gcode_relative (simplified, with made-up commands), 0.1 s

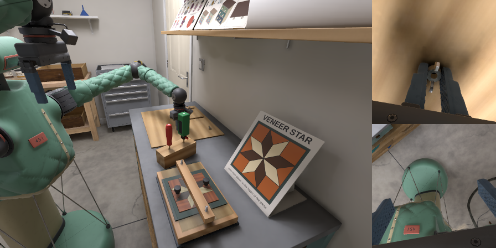R 429 -203 410, 0 0 -100, 0 -100 0, 110. L 724 316 23, 0 0 -100, -80 -60 0, 17. Camera 783 -667 553, -2 89 -45, 100 2 0

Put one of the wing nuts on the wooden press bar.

T2 G91 G1 X0.0 Y0.3 Z4.4 A0.3 B-0.4 C-0.5 S0.4
